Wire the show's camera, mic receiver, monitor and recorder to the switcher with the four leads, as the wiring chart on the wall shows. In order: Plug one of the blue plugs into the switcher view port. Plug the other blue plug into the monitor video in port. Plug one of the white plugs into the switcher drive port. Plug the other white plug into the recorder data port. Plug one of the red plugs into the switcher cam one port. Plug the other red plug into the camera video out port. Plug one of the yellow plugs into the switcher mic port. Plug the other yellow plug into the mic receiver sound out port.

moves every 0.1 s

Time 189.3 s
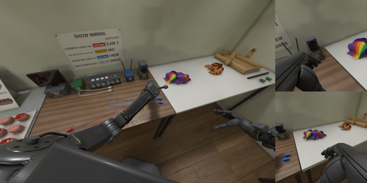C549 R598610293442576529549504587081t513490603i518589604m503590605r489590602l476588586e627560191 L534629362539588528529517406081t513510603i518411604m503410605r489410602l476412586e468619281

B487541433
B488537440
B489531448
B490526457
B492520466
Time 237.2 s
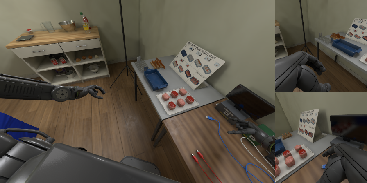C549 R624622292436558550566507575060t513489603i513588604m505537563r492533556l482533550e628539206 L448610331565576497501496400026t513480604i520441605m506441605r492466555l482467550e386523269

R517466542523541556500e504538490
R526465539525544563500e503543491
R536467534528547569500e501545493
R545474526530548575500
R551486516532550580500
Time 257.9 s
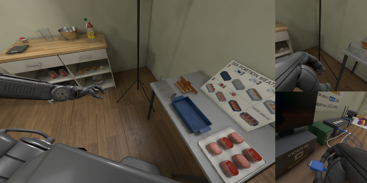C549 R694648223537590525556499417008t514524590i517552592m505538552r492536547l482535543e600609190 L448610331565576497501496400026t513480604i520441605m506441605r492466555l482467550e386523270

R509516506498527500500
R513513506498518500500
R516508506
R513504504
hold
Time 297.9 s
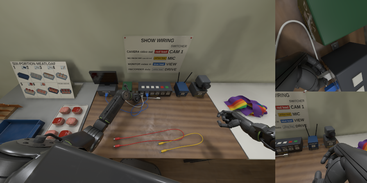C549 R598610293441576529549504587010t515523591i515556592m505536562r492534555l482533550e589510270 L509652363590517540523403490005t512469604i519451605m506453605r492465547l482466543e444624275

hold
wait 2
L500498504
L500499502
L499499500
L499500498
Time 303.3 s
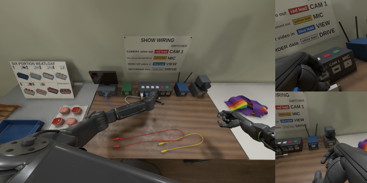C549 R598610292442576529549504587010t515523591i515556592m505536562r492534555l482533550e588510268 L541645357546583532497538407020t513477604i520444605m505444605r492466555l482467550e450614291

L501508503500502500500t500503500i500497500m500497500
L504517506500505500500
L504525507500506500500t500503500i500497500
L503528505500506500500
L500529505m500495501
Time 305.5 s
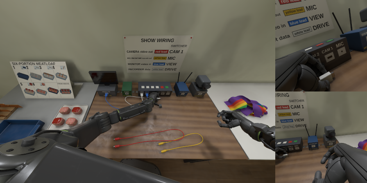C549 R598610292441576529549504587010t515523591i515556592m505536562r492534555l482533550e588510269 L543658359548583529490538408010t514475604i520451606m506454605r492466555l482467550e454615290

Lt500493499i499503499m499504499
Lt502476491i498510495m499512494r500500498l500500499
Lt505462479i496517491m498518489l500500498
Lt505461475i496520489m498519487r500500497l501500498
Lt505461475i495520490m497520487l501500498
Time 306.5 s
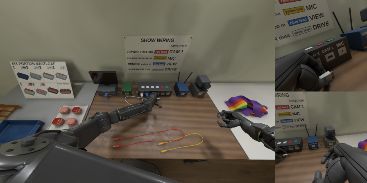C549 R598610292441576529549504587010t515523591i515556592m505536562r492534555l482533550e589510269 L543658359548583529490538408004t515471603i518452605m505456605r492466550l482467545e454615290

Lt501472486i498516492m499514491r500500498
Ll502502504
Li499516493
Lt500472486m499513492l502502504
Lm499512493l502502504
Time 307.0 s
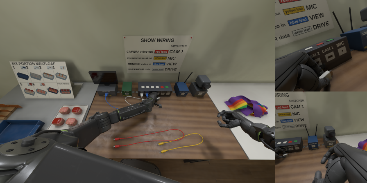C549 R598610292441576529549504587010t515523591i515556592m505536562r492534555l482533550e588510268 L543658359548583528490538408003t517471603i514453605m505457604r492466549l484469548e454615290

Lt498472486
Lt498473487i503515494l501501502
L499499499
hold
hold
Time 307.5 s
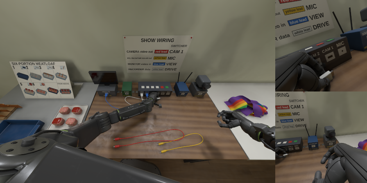C549 R598610292441576529549504587010t515523591i515556592m505536562r492534555l482533550e588510268 L543658359548583528490537408004t516472604i517453605m506457604r492466549l484471551e454615290

hold
L499489492498499498500
L498478485496497495500
L496467478492494491500
L493461474488491486500
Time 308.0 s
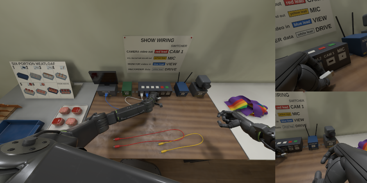C549 R598610292441576529548504587010t515523591i515556592m505536562r492534555l482533550e588510268 L542651355552581526496533406005t516472604i517453605m506457604r492466549l484471551e451616289

L486457472484488482500e477506490
L478457473481486478500e473507487
L467461477479484476500e467507484
L458467481478483475500e464507480
L451476487478483474500e461506478
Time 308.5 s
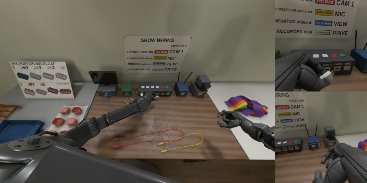C549 R598610292441576529548504587010t515523591i515556592m505536562r492534555l482533550e589510268 L532636346570569519521505402005t516472604i517453605m506457604r492466549l484471551e440618284

L447484493477483474500e460504476
L445491498477482474500e460501476
L445496501477482474500e461499475
L445498502477482473500e462497475
L445499502478482474500e463496475
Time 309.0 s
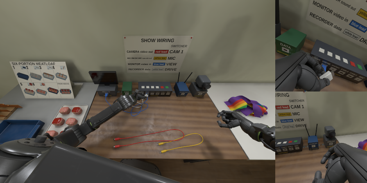C549 R598610292441576529548504587010t515523591i515556592m505536562r492534555l482533550e589510269 L512633345586547519538465414005t516472604i517453605m506457604r492466549l484471551e424619274

L445500502478482474500e464494476
L445500502478482474500
L445502502477482474500
L445505503477483474500
L445512504477483474500
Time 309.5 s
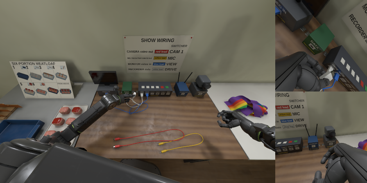C549 R598610292441576529548504587010t515523591i515556592m505536562r492534555l482533550e589510269 L491633347593522530536428440005t516472604i517453605m506456604r492466549l484471551e411616264

L448520505478483475500
L459532505479483476500
L473542506481484478500e500503488
L486545510484486481500
L494542513487489485500
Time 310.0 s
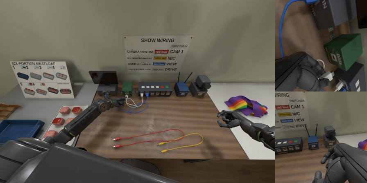C549 R599610292442576529549504587010t515523591i515556592m505536562r492534555l482533550e589510269 L478646351589504546520407469005t515472604i517453605m506456604r492466549l484471551e407615258

L498531518491493491500
L499519519
L500509514
hold
hold
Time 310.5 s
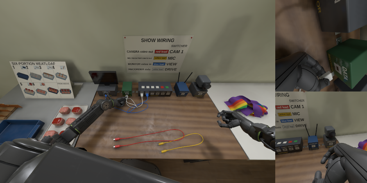C549 R598610292442576529549504587010t515523591i515556592m505536562r492534555l482533550e589510268 L478652356587502550516404475005t515472604i517453605m506456604r492466549l484471551e411617262

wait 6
L501499499
hold
hold
hold
hold
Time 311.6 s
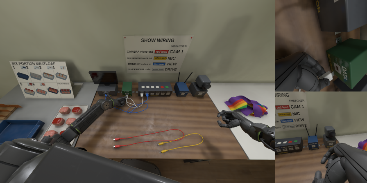C549 R598610292442576529549504587010t515523591i515556592m505536562r492534555l482533550e589510269 L478652356587502550516404475005t515472604i517453605m506456604r492466549l484471551e411617262

L499499501499500503500
L498498504498500507500
L498498506496501511500
L498498507496501512500
L499498506
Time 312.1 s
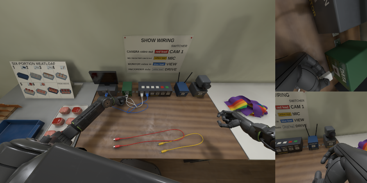C549 R598610292442576529549504587010t515523591i515556592m505536562r492534555l482533550e589510269 L478652358586513549526406479005t515472604i517453605m506456604r492466549l484471551e412617265

L499499504498500505500
L500499504
L500499504
L500499505
L500499504
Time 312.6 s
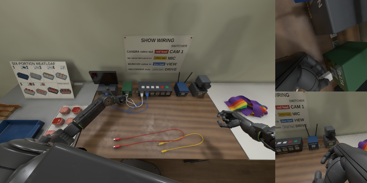C549 R598610292442576529549504587010t515523591i515556592m505536562r492534555l482533550e589510269 L478652360586516548529406480005t515472604i517453605m506456604r492466549l484471551e413616267

L500499503
hold
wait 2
L500499503
L500498505
L500498506
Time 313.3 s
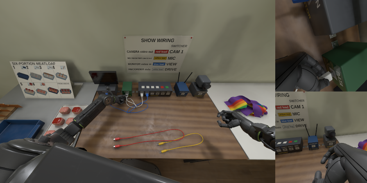C549 R598610292442576529549504587010t515523591i515556592m505536562r492534555l482533550e589510269 L478652361586516548529406480005t514472604i517453605m506456604r492466549l484471551e413616268

L500497507
L501497508
L501497510
L501497511
L502496512501500500500
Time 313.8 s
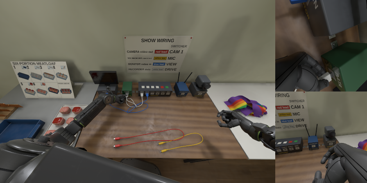C549 R599610293442576529549504587010t515523591i515556592m505536562r492534555l482533550e589510270 L478652363586516548529406480005t512473604i517453605m506456604r492466549l484471551e414616270

hold
Ll500501500
hold
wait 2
L502497509l500499500
L502496510
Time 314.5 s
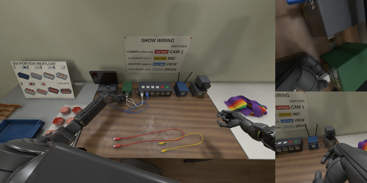C549 R599610293442576529549504587010t515523591i515556592m505536562r492534555l482533550e589510270 L478652364586516547529406480006t510473604i517453605m506456604r492466549l484472551e415616271

L502496511
L502496511
hold
L503496510
hold
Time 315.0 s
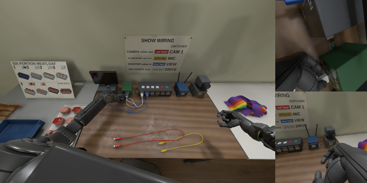C549 R599610293442576529549504587010t515523591i515556592m505536562r492534555l482533550e589510270 L478652365586517547529406480006t508473603i517453605m506455605r492466549l483471551e415616272

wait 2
L503495509
L503495510
L503495511
L503494511
L503494511
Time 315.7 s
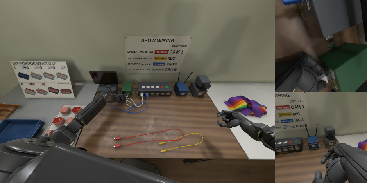C549 R599610293442576529549504587010t515523591i515556592m505536562r492534555l482533550e589510270 L478652365586517547529406481006t508472603i517452605m506455605r492466549l483471551e415616272

L502494510
L503495510
L504496510
L504495510
L503495510
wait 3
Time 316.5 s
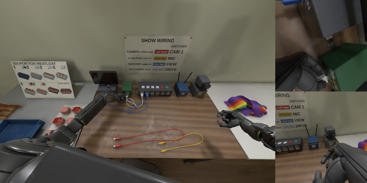C549 R599610293442576529549504587010t515523591i515556592m505536562r492534555l482533550e589510270 L478652365586517547529406481006t507472603i517453605m506455605r492466549l483471551e416616272

L502496507
L502497505
L501499502
L500499500
L500499500
hold
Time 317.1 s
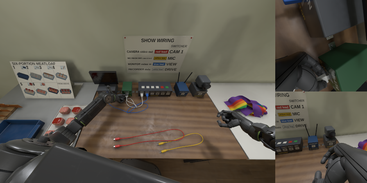C549 R599610293442576529549504587010t515523591i515556592m505536562r492534555l482533550e589510269 L478653364586516548529406480006t508472603i517453605m506454605r492466549l483471551e415616271

hold
hold
Lt503485495i500508497m499508496
L501497501t499500500i500501500m500501500
Lt500501500i500499500m500499500
L500497500t500501500i499498500m500499500
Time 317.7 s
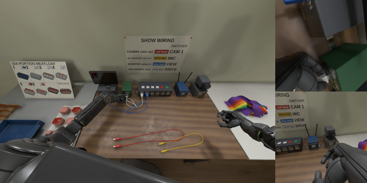C549 R599610292442576529549504587010t515523591i515556592m505536562r492534555l482533550e589510269 L478652364586516548529406480009t508474604i517451606m507453606r492466549l483471551e415616270

L500497493t500501499m500498499
L500498487t500502500i499497500m500497500
Lt502504500i501495499m500492499r500500502l500499500
L500500493t504504501i501495500m499493500l499498499
Lt504502501i502497500r500500504l499497500
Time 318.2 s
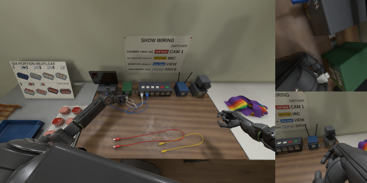C549 R598610292442576529549504587010t515523591i515556592m505536562r492534555l482533550e589510269 L478652361586516548529406480019t510478604i518446605m507447605r492466550l483470550e413616267

Lt503499501i502499500l500498499
Ll500499500
Lm499497501r500500502l500499500
hold
Lm498496501r500500502
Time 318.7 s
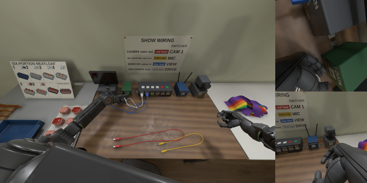C549 R598610292442576529549504587010t515523591i515556592m505536562r492534555l482533550e589510269 L478652361586516548529407479019t512477604i520445605m506446605r492466554l482468550e413616268

hold
hold
Lm499496500
hold
L495500498t500504500i500496500m499491500e495496501
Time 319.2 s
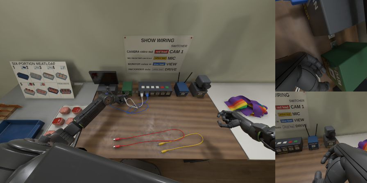C549 R598610292442576529549504587010t515523591i515556592m505536562r492534555l482533550e589510269 L478652361586516548529407479018t512477604i520445605m505447605r492466555l482467550e413616268

L485497498m499489500
L473488495t500503500m499488501
L464474490
L466459483m500493501
L476448476m501503500
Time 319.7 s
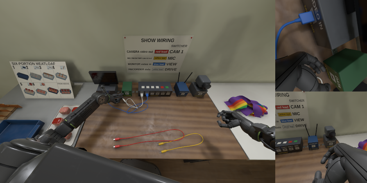C549 R598610292442576529548504587010t515523591i515556592m505536562r492534555l482533550e589510268 L468646359586516549529406480030t512480604i520441605m504435606r492466555l482467550e405611265

L487446471m501506500
L496451470
L500462474e480482490
L501477483
L501488491
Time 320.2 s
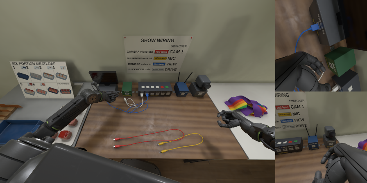C549 R598610292441576529548504587010t515523591i515556592m505536562r492534555l482533550e589510269 L465629349586516549529407480027t512481605i520441605m505440605r492466555l482467550e395603260

hold
hold
hold
hold
Ri500501501m500500501
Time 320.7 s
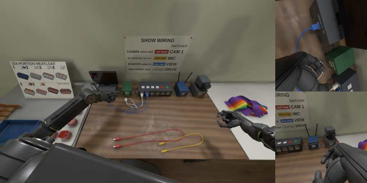C549 R598610292442576529549504587010t515523591i515556592m505536562r492534555l482533550e589510269 L465628349586516548529406480027t512481605i520441605m505440605r492466555l482467550e394603259

Rt500495506i499507508m499500509
Rt500484513i501519514m499508526
Rt501474512i504528511m499531539
Rt499472506i505525504m500550533
Rt498481501i502514499m501539518
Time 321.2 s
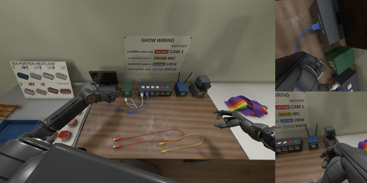C549 R598610292442576529549504587061t515499604i517584605m504562602r492534555l482533550e589510269 L465628349586516548529406480027t512481605i520441605m505440605r492466555l482467550e394603259

Ri503505499m501525503
Rt499497499m501511499
Ri502500500
hold
hold
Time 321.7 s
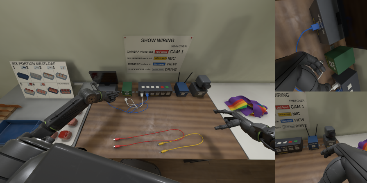C549 R598610292442576529549504587081t513490603i520589604m506589605r492534555l482533550e589510269 L465628349586516548529406480027t512481605i520441605m505440605r492466555l482467550e394603259

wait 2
L496496496504505504500
L493492493509510508500
L489489490513515512500
L488487488516518515500
L487486488518521517500
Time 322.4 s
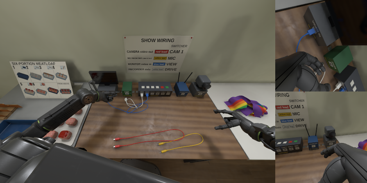C549 R598610292442576529548504587081t513490603i520589604m506589605r492534555l482533550e589510269 L463625346590520539535413465027t512481605i520441605m505441605r492466555l482467550e389597258

L488485488520523519500
L488485488521524520500
L488485488521524520500
L488486488521524520500
L489486488521525520500
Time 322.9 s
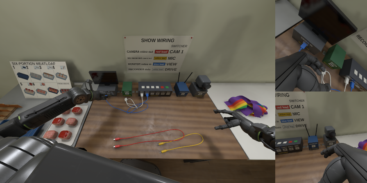C549 R599610292442576529548504587081t513490603i520589604m506589605r492534555l482533550e589510269 L458620341591537518539437433027t512481605i520441605m505441605r492466555l482467550e381582257

L490486488521525520500
L490485488521525520500
L490485487521525520500
L490485486520524520500
L490485486520523519500
